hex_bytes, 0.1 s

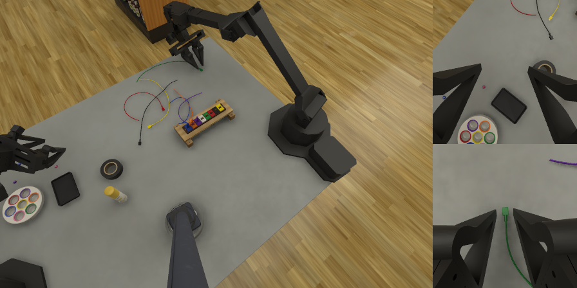R -69 628 660, 41 82 -40, -68 -1 -73, 23. L -438 519 249, 19 83 53, 93 2 -37, 66. Camera 647, 0 90 44, 100 0 0

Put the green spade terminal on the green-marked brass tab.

7F27FA83380E7FE809A5D800800800800800800000
